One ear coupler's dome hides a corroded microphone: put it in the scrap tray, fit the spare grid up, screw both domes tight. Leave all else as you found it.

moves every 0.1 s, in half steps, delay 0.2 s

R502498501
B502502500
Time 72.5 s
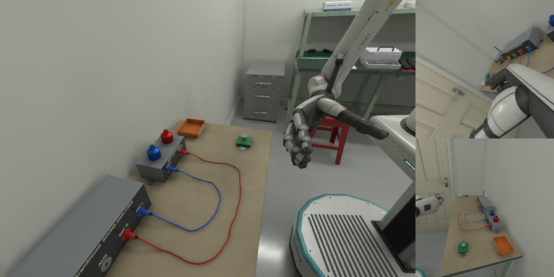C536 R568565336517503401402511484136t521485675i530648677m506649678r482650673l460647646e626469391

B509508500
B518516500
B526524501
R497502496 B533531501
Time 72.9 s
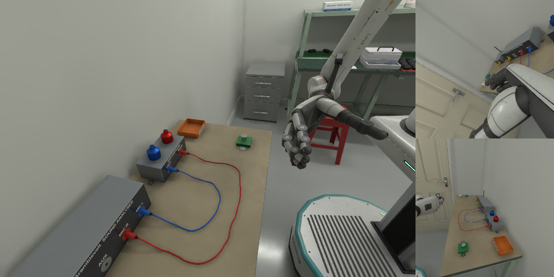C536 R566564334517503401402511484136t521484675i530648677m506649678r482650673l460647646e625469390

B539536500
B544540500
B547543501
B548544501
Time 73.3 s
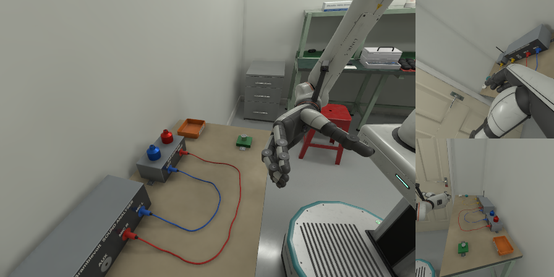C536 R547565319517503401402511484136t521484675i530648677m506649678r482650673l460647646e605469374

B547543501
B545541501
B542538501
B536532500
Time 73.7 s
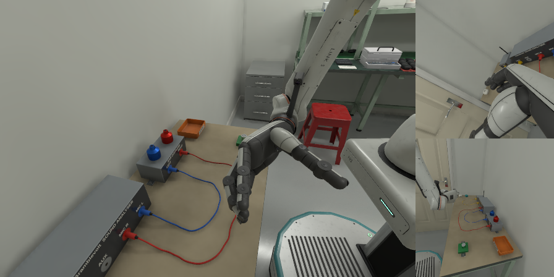C536 R527565303517503402402511483136t521484675i530648677m506649678r482650673l460647646e588469360

B529526500
B522520500
B513512501
B505505501
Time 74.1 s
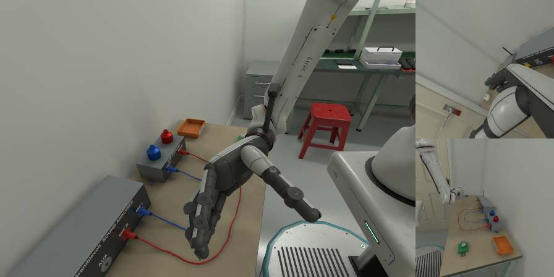C536 R512565290518503402402511483136t521484675i530648677m506649678r482650673l460647646e571469347

hold
hold
hold
hold
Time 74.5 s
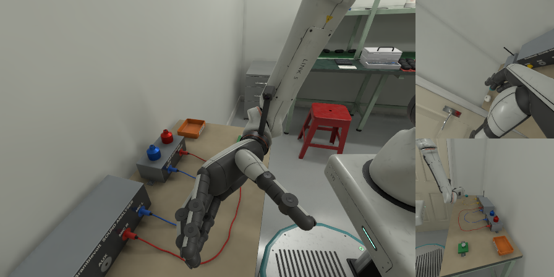C536 R510565288518503402402511483136t521484675i530648677m506649678r482650673l460647646e568469344

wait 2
Ri499500500m500497500
Ri497500500m500473498r500485502l500497502
Ri494500500m501438479r501441491l502469509
Ri493500499m502425446r502417458l509424494
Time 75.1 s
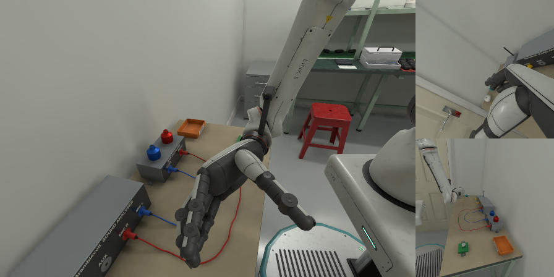C536 R510565288518503402402511483136t521485675i529649677m506646678r482649673l460647646e568469344

Rm503448440r503433425l510415454
Rm502479459r502471437l506449436
Rm501496485l501487453
Rm500499491l500502483
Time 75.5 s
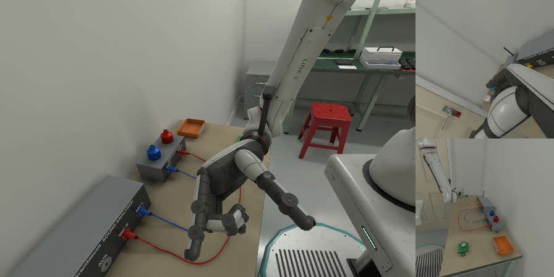C536 R510565288518503402402511483098t521484675i522644678m508564619r485557612l469556620e568469344

Ri500501500r501500497l501502492
R508500497501494494500t500506501i500496500
R521502495503486486500t500511501i500490500
R533506492508478477500t500514501i500488500
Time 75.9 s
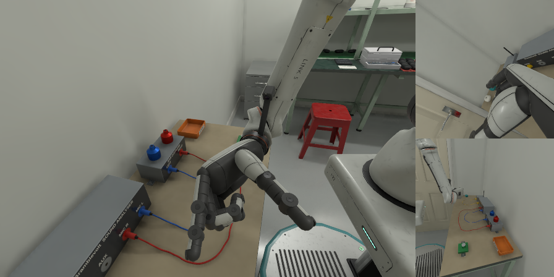C536 R510565288518503402402512482097t521485675i522644678m509562606r486557595l470555587e568469344

R541510494511472470500t500513500i500489500
R543514500516472465500t500512500i500488500
R541516508521474464500t500512500i500488500
R539520516527476465500t500512500i500489500
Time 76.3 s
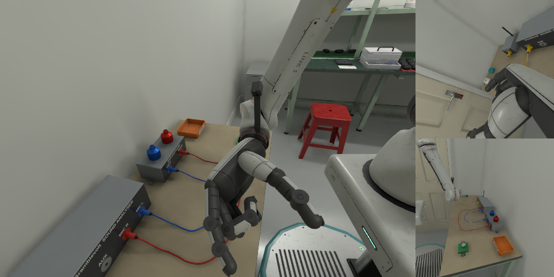C536 R519567287538504408413536466069t522504677i522626678m509562606r486557594l470556585e571467342

R535524523532480465500t500511500i500488500
R531526532534484468500t500510500i500490500
R525526538538486470500t500510500i500495500
R519526546542490472500t500503500i500496500m500500499r499500499
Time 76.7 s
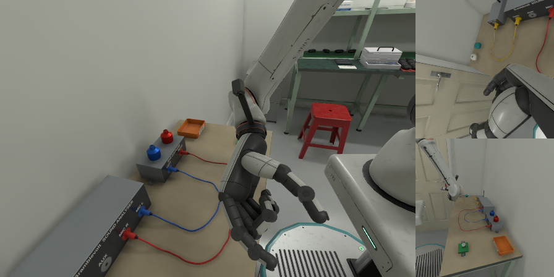C536 R527572291552510415430562465049t522517677i522612678m509562606r486557594l470556585e574465340

R513526554544494476500t501514498i501483497m500500496r499501497l500500497
R507524560545498478500t499502500i499500500m501500500r500501500l500500499
R500520565548502482500t499500500m500500501r500500501l500500501
R493516571548504486500m500500502
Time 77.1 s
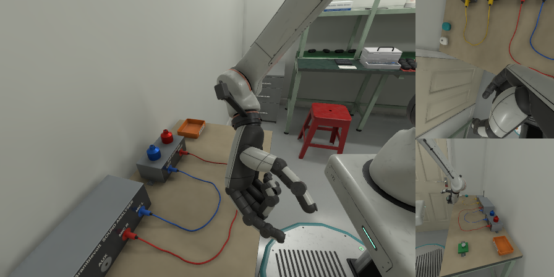C536 R531579302559523422447583484030t522529676i522599677m509562603r486557592l470556583e579463338

R487512577548506489500i500502500
R481508580548508494500
R475502584551510497500
R469496585549514501500
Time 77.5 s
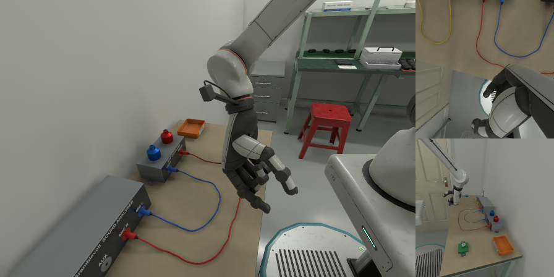C536 R529584319558543431456588518038t521525676i521608678m509562605r486557594l470556585e584462336

R464488587549516505500
R458480589547516509500
R454472589545516512500
R449464589545518517500
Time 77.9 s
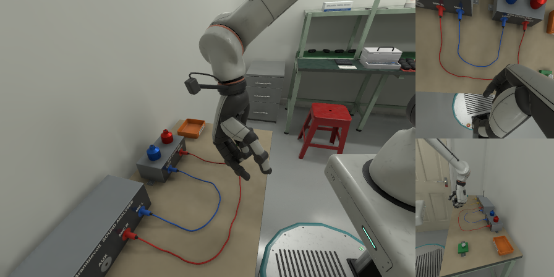C536 R521584338549566444460575553038t521525676i521608678m509562605r486557594l470556585e588460334

R448456588544518519500
R445446584543518522500
R444440581539518525500
R442430576537518528500
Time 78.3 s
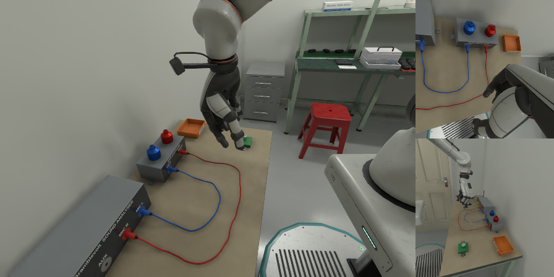C536 R507575361530589466462544581038t521525676i521608678m509562605r486557594l470556585e594459332

R445426571534516529500
R447422563532514530500
R446416560531514532500
R447412554528514533500
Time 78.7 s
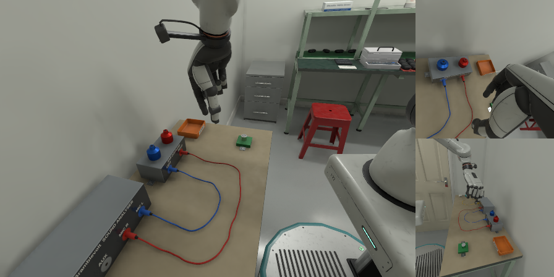C536 R495562376510598484467518592038t521525676i521608678m509562605r486557594l470556585e597458331

R449406550525512533500
R449404546524510533500
R448406543521510529500
R439414547518510523500
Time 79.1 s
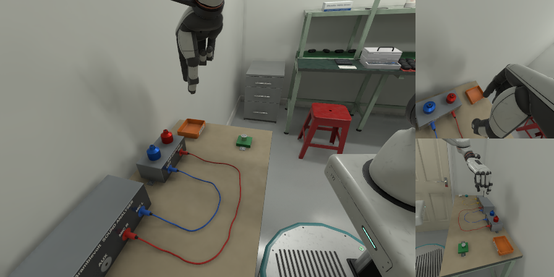C536 R482543389485599503475493596038t521525676i521608678m509562605r486557594l470556585e601458329

R429430553513510514500
R427470554505510498500
R433524546494506481500
R441560535487502473500
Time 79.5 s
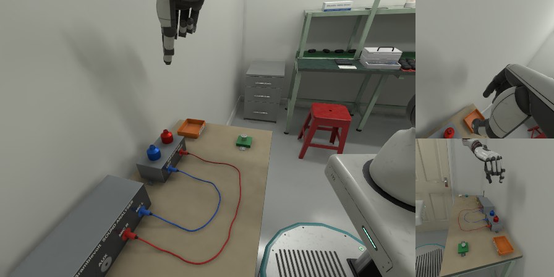C536 R468526400473595516484480597038t521525676i521608678m509562605r486557594l470556585e596459331

R454570523484500474500
R468564510485498477500
R480550503488496485500
R488532501491496491500
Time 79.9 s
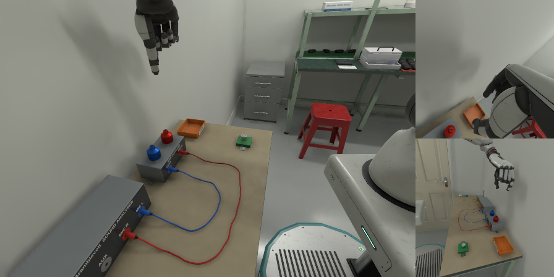C536 R457538406493600505482493598038t521525676i521608678m509562605r486557594l470556585e572466339

R496514498
hold
hold
R502498501500500500500
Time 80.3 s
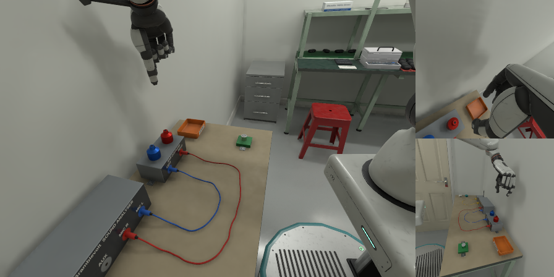C536 R454545406500600500480500598038t521525676i521608678m509562605r486557594l470556585e564471343

hold
hold
hold
hold
